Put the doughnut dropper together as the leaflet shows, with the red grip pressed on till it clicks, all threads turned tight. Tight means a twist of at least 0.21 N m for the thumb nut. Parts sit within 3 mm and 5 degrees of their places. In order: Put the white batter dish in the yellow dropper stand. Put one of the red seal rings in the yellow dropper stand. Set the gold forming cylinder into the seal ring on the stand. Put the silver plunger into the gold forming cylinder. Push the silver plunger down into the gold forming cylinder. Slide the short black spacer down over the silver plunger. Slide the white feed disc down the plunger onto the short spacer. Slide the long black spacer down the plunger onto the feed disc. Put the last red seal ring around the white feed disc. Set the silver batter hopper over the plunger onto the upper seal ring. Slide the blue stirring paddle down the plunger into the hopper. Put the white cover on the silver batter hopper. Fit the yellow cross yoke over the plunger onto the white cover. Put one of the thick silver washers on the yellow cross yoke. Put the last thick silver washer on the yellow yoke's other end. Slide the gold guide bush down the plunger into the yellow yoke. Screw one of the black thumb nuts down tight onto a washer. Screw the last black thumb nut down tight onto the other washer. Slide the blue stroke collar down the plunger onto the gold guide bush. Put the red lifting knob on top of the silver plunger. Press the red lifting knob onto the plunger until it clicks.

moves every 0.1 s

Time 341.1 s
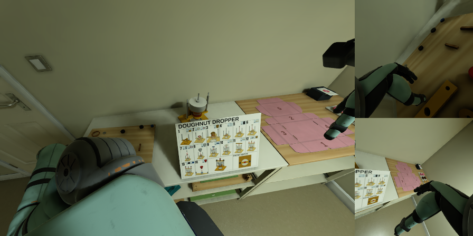C544 R577543290500600500578500562081t513490603i518589604m503590605e591491207 L374646331500600501508501400039t512487605i518435605m504435605e411597245 E552541

L479516477500494500500
L486511483500496501500
L492506490500497501500
L497503494
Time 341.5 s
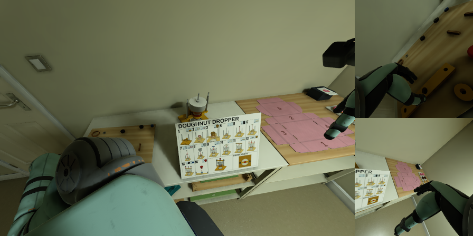C544 R577543290500600500578500562081t513490603i518589604m503590605e591491208 L368650325500600502514502401039t512487605i518435605m504435605e413599243 E552541

L499500497500499500500
hold
L501498499
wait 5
L501498500
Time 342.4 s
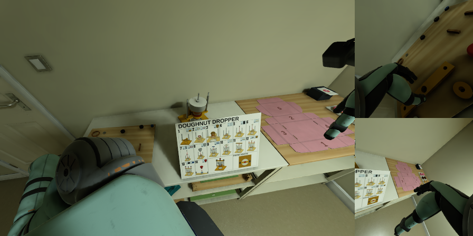C544 R577543290500600500578500562081t513490603i518589604m503590605e591491207 L368651324500600502515502401039t512487605i518435605m504435605e413599243 E552541

L502498501
hold
hold
hold
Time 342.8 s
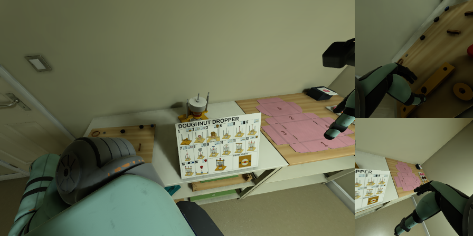C544 R577543290500600500578500562081t513490603i518589604m503590605e591491207 L369651325500600502515502401039t512487605i518435605m504435605e413599243 E552541

Le505507503
Le513518509
L501498500e518525514
Le519525517
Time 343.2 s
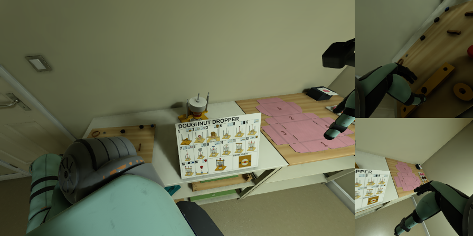C544 R577543290500600500578500562081t513490603i518589604m503590605e591491208 L369651325500600502515502401039t512487605i518435605m504435605e418605247 E552541

Le519523519
Le513515514
hold
L500498499
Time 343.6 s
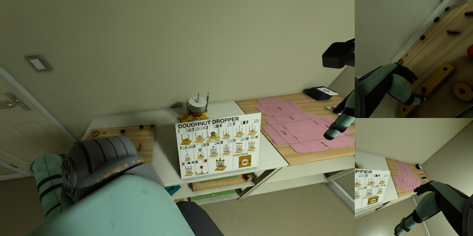C544 R577543290500600500578500562081t513490603i518589604m503590605e591491207 L369651325500600502515502401039t512487605i518435605m504435605e423612252 E552541

hold
hold
L501507500499500500500
L501514500498500500500
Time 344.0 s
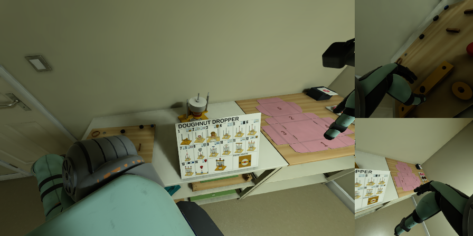C544 R577543290500600500578500562081t513490603i518589604m503590605e591491208 L369653325500600501515501401039t512487605i518435605m504435605e423612253 E552541

L501513500
L501510499
L500506499
L500503499
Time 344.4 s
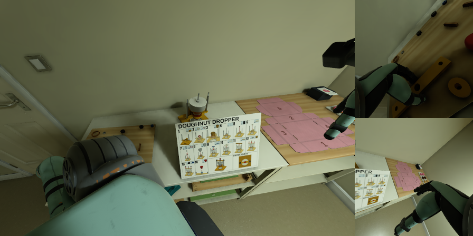C544 R577543290500600500578500562081t513490603i518589604m503590605e591491207 L368658325500600500515500401039t512487605i518435605m504435605e424613254 E552541

hold
L501499499
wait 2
Lt500494500i500506500m500505500
Lt500489500i500511500m500511500
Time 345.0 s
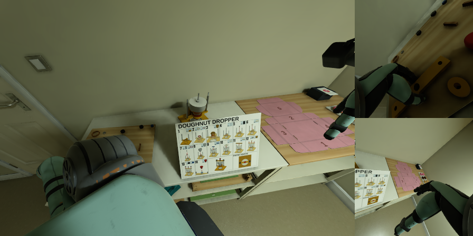C544 R577543290500600500578500562081t513490603i518589604m503590605e591491207 L369658325500600500515500401034t512484605i518437606m504437605e424613254 E552541

Lt501492499i500505499m500502500
Lt501485497i500509498m500504499
Lt502480494i500512497m500505498
Li499512497
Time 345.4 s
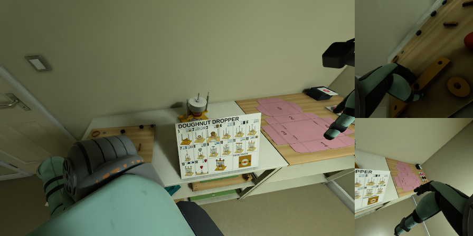C544 R577543290500600500578500562081t513490603i518589604m503590605e591491207 L369658325500600500515500401023t513477604i518442605m504441605e424613254 E552541

Li499514496m500507498
Lt502482494
hold
hold
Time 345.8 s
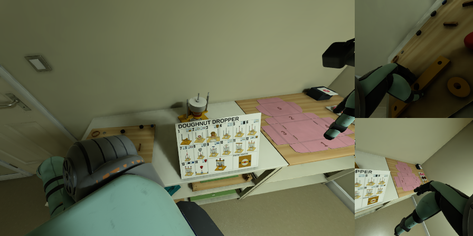C544 R577543290500600500578500562081t513490603i518589604m503590605e591491207 L369658325500600500515500401023t513477604i517442605m503442605e424613254 E552541

L500486506500501501500
L501473514e491495506
L508463520500502500500e489494507
L516458525500503500500e487493506
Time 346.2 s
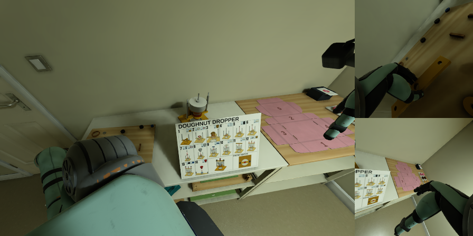C544 R577543290500600500578500562081t513490603i518589604m503590605e591491207 L371647332499600500512500401023t513477604i517442605m503442605e421612256 E552541

L526460525e491495505
L535465524e497499505
L542471522e500501505
L545475521e501503507
